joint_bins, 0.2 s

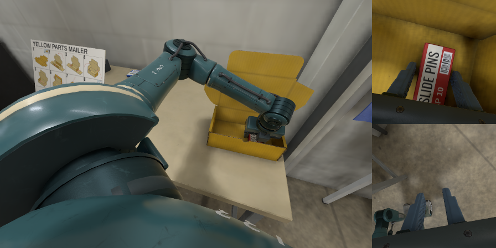R joints 125 74 -119 119 93 -82 42, 410 -332 149, 18 1 -98, 2 -100 0, 29. L joints 92 39 -109 102 63 -77 107, 520 218 20, 33 24 -91, 61 -79 1, 58. Torso joints 326. Base. Head 54 44. Camera 78 66 458, 42 58 -69, 81 -59 0

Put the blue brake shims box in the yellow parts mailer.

128 128 128 128 128 128 128 67 142 131 133 139 141 116 128 134 129 128 128 128 128 128
